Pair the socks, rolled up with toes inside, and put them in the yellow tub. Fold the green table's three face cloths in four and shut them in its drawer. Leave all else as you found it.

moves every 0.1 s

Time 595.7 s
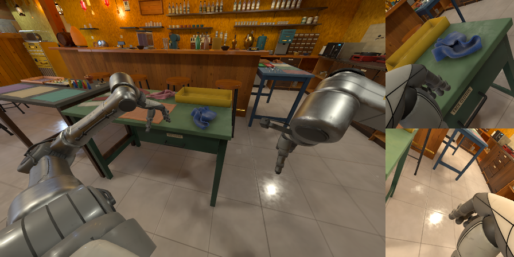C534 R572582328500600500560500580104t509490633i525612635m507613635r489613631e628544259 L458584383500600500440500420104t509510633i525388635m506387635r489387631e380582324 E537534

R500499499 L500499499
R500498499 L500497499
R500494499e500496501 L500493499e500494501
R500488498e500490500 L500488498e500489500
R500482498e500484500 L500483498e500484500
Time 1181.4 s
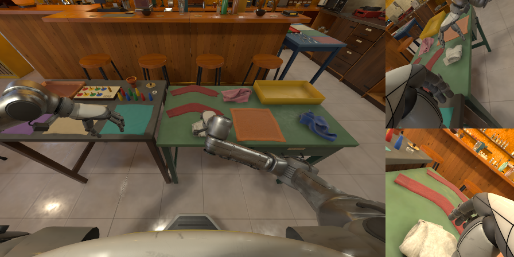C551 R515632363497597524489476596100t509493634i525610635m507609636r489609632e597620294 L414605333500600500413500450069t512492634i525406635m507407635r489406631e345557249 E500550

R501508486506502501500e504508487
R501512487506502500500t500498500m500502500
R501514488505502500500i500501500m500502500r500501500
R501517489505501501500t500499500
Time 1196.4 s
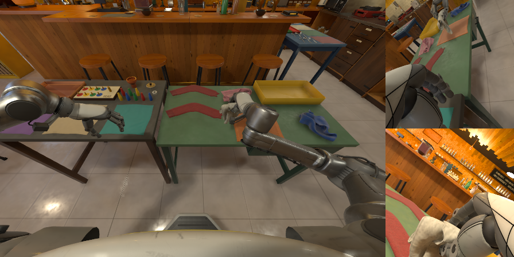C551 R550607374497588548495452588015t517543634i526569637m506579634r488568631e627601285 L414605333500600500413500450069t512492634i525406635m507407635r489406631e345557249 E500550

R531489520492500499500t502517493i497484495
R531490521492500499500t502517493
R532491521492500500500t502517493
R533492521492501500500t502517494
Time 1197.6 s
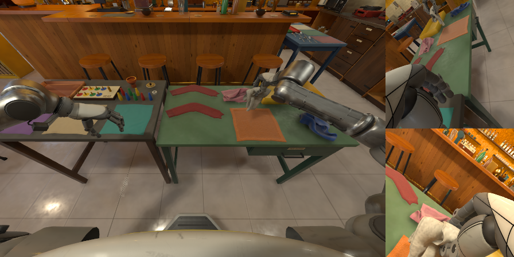C551 R584601396499598521494479598015t517542635i525568636m506578634r488568631e638573289 L414604333500600500413500450069t512492634i525406635m507407635r489406631e344557248 E500550

Rt502518493
Rt502518493
R500499499t502518493
Rt502518493
Rt502518493
Rt502518493
Rt502518493
Rt502518493
Rt502518493
Rt502518493
Rt502518493
Rt502518493
Rt502518493
Rt502518493
Rt502518493
Rt502518493
Rt502518493
Rt502518493
Rt502518493
Rt502518493
Rt502518493
Rt502518493
Rt502518493
Rt502518493
Rt502518493
Rt502518493
Rt502518493
Rt502518493
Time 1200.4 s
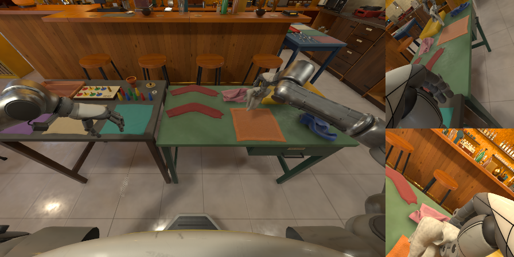C551 R584601396499598521494478597015t517542635i525568636m506578634r488568631e638573289 L414605333500600500413500450069t512492634i525406635m507407635r489406631e344557248 E500550

Rt502518493 B502496500
Rt502518493 B506488500
Rt502518493 B511479500
Rt502518493 B515472500
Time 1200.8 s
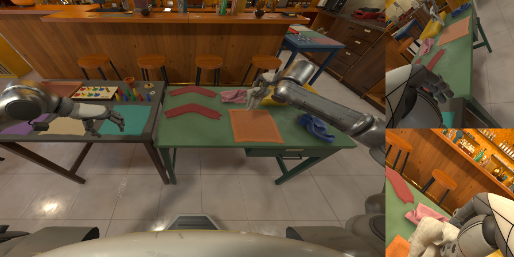C550 R585601397500598522494478597015t517542635i525568636m506578634r488568631e638573289 L415605334500600500413500450069t512492634i525406635m507407635r489406631e345557249 E500550

Rt502518493 B519464500
Rt502518493 B523457500
Rt502518493 B526451500
Rt502518493 B528447500
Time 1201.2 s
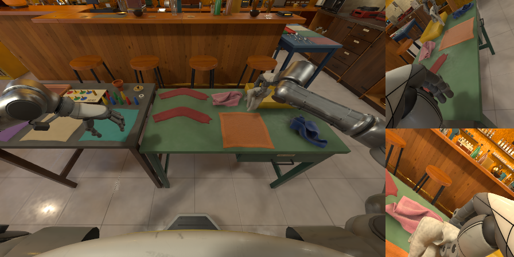C551 R585601396499598521494479598015t517542635i525568636m506578634r488568631e635573287 L414604333500600500413500450069t512492634i525406635m507407635r489406631e341557248 E500550

Rt502518493 B530443501
Rt502518493 B532440501
Rt502518493 B534437500
Rt502518493 B535435499
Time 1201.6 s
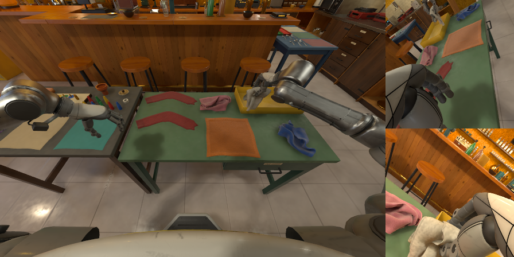C550 R584601396499598522494478597015t517542635i525568636m506578634r488568631e635573288 L414605333500600500413500450069t512492634i525406635m507407635r489406631e342557247 E500550

Rt502518493 B535435500
Rt502518493 B534435500
Rt502518493 B533437500
Rt502518493 B531441500
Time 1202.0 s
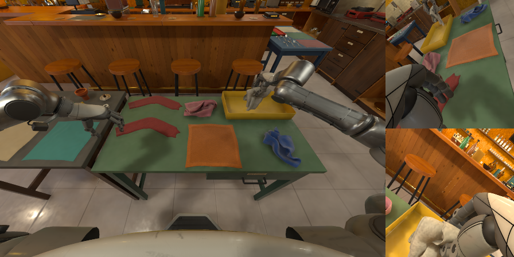C551 R584601396499598521494479597015t517542635i525568636m506578634r488568631e634573287 L414604333500600500413500450069t512492634i525406635m507407635r489406631e341557247 E500550

Rt502518493 B529445501
Rt502518493 B527450500
Rt502518493 B524454500
Rt502518493 B520462500
